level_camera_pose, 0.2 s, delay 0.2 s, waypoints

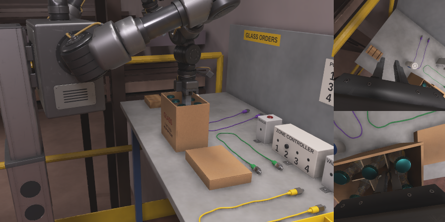R 71 368 1061, 0 100 0, 30 0 -95, 13. L -28 123 1447, 32 91 28, 66 0 -76, 26. Base. Camera 504, 0 33 94, 100 0 0
R518592515500600500530500405013 L493531612532591528566500424026 B500500500

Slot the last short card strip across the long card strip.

R518588515500600500530500405013
